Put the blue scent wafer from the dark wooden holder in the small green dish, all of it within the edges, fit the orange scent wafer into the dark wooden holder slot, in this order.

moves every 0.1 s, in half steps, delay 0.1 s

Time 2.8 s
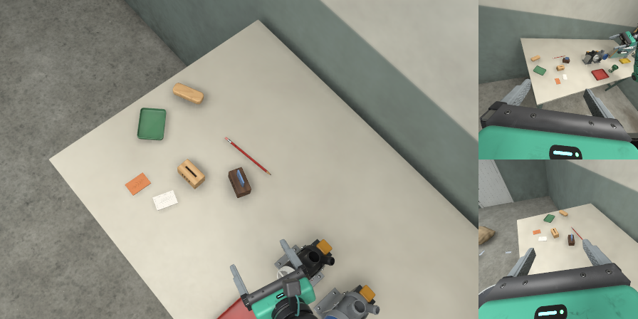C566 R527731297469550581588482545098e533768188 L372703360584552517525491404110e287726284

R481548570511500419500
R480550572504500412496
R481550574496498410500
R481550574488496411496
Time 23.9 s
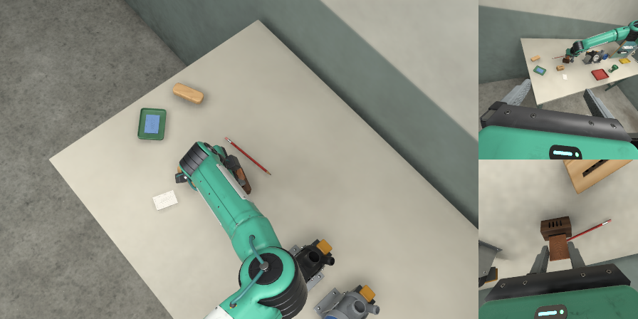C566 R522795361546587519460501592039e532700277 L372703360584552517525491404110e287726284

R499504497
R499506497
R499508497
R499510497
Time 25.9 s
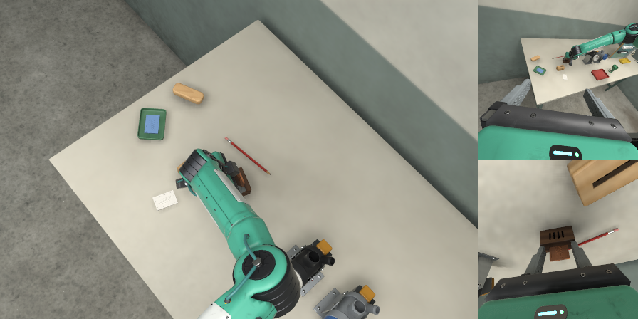C566 R522804361547586519461501592056e530704279 L372703360584552517525491404110e287726284

hold
R496490495500500500506
R491476492
R483454490502500501506
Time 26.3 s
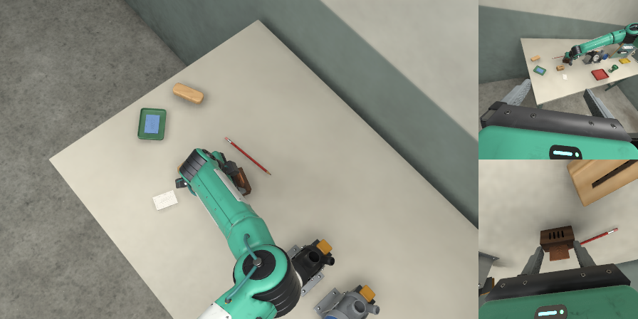C566 R522803361546586519460501592062e530704279 L372703360584552517525491404110e287726284

R475430488e506464494 Le502500501
R471412486500500500506
R468406487
R473418487500502500506
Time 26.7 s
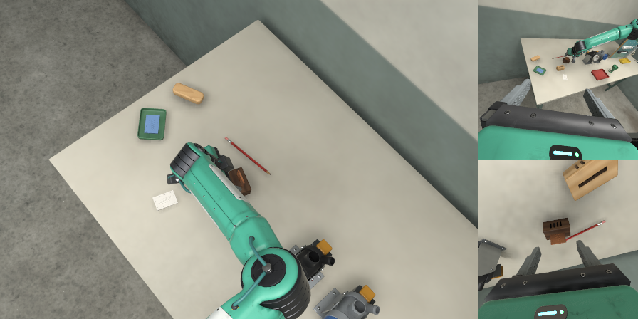C566 R517788359546586520460500592074e532697276 L372703360584552517525491404110e287725284

R483440490
R490466494
R495486497
hold
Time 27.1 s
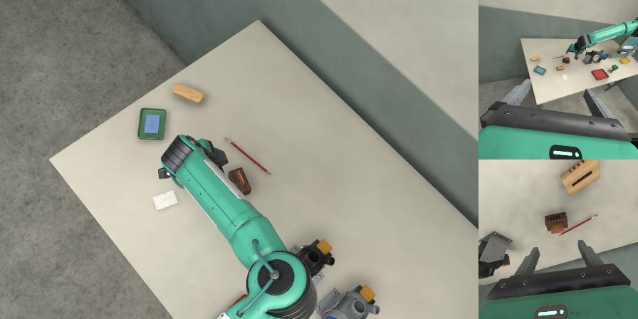C566 R514777358546586520461500592080e534692274 L372703360584552517525491404110e287725284

R499498497
hold
hold
hold
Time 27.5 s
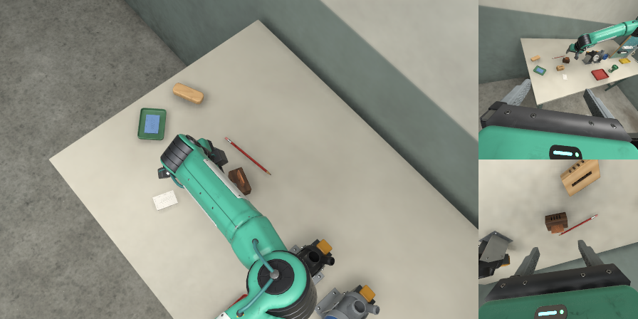C566 R514777358546586519461500592080e534692274 L372703360584552517525491404110e287725284

hold
hold
hold
hold
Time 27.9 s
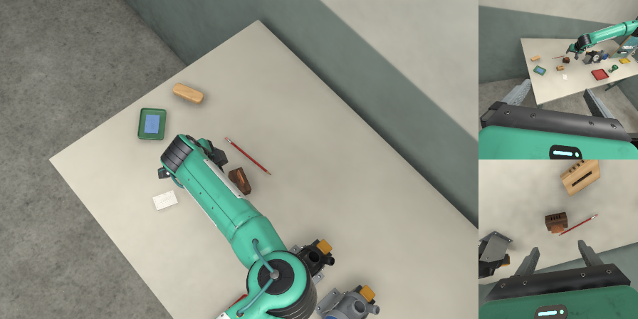C566 R514777358546586519461500592080e534692274 L372703360584552517525491404110e287725284

done
